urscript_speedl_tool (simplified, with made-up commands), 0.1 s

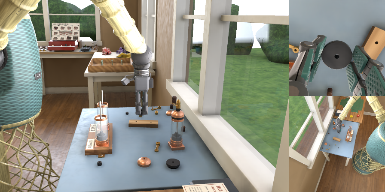R -8 385 1054, 1 100 0, -4 0 100, 46. Base. Camera 1310, 0 30 95, 100 -1 0

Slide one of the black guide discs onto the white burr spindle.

speedl(in_tool([0.171, 0.027, -0.152, 0.00, 0.00, 0.00]), a=5)
rq_move(172)
set_base([0.000, 0.000, 0.00])
